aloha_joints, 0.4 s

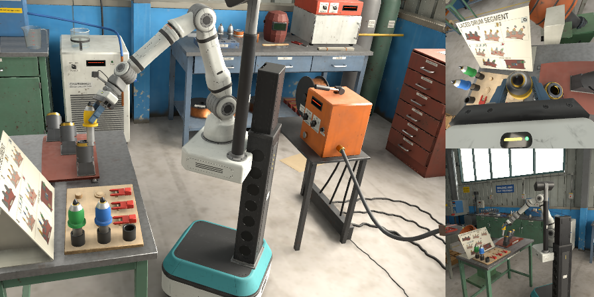R joints -47 13 116 -108 -14 -66, 426 470 281, 30 67 -67, 78 -59 -23, 48. Torso joints 486. Base. Camera -521 1813 999, 26 -85 -45, -94 -33 8
[-0.821, 0.227, 2.032, -1.884, -0.250, -1.150, 0.44, 0.486, 0.000, 0.000, 0.000]

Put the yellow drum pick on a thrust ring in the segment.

[-0.622, 0.254, 1.979, -1.994, -0.384, -1.102, 0.30, 0.486, 0.000, 0.000, 0.000]
